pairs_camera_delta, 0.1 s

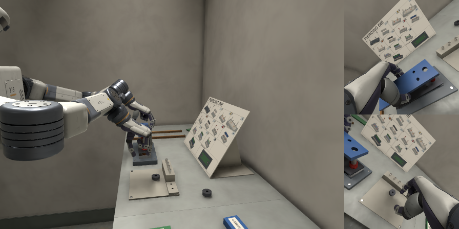R -115 140 782, 0 98 22, 97 -5 24, 21, tips 15 22 124, 15 72 126, 6 44 74, -10 40 66, -21 39 60. L -139 66 1042, 3 98 22, -99 7 -16, 50, tips 16 -14 124, 23 -79 126, 6 -79 126, -10 -43 56, -22 -42 51. Base. Camera 1209, 0 -98 -22

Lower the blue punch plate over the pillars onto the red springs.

R: position x=-1 y=-1 z=-1 rotation rx=+0.0 ry=+0.0 rz=-0.1 grip=-1 thumb thumb_x=+0 thumb_y=-1 thumb_z=+0 index index_x=+0 index_y=+0 index_z=+0 middle middle_x=+0 middle_y=+0 middle_z=+0 ring ring_x=+0 ring_y=+0 ring_z=+0 little little_x=+0 little_y=+0 little_z=+0 | L: position x=-1 y=+3 z=+0 rotation rx=+0.0 ry=+0.0 rz=-0.1 grip=-15 thumb thumb_x=+2 thumb_y=-35 thumb_z=-10 index index_x=-2 index_y=+18 index_z=-3 middle middle_x=+0 middle_y=+19 middle_z=-5 ring ring_x=+0 ring_y=+1 ring_z=+0 little little_x=+0 little_y=+0 little_z=+0 | base forward=+0 left=+0 turn_left=+0.0
